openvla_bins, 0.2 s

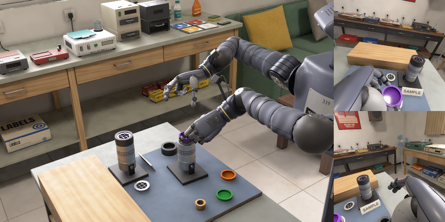R 47 -38 1352, -27 94 -20, -96 -24 16, 86, tips 15 -3 125, 23 97 126, 6 97 125, -10 40 66, -21 39 59. L 66 79 1230, -51 45 73, 62 -39 68, 30, tips 16 -15 124, 15 -75 125, 6 -45 63, -10 -43 56, -22 -42 51. Camera 814, -5 -88 -47

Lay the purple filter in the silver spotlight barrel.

128 128 128 128 128 128 228 128 128 128 128 128 128 128 128 128 128 128 128 128 128 128 128 129 129 119 133 118 37 128 128 128 128 128 128 128 128 128 128 128 128 128 128 128
